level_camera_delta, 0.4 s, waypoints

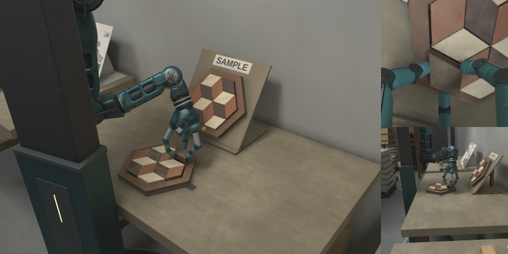R -53 691 1011, -14 99 -4, -75 -8 65, 47, tips 0 -30 152, 29 16 152, -28 16 152. Base. Camera 747, -2 51 86, 100 4 0

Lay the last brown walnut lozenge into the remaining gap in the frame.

R500513500500500500485t500507498i489494497m510495497 B500500500
